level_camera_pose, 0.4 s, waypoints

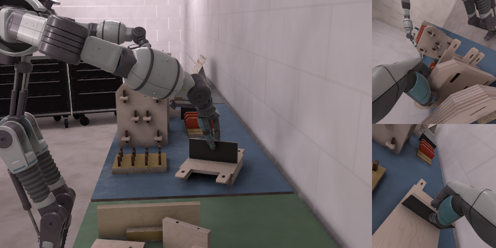R 97 446 1351, 20 98 -7, 35 0 94, 4, tips 22 46 153, 33 70 154, 10 70 154. L -190 297 2307, 50 87 4, -7 0 100, 19, tips 21 -39 153, 34 -79 154, 9 -79 154. Base. Camera 565, 0 26 96, 100 1 0
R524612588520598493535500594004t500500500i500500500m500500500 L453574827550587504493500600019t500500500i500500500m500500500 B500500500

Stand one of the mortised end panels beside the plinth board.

R524612588520598493535500594000t504520493i498491497m499489495 L453569826550587504493500600004t503478493i498510497m500510496
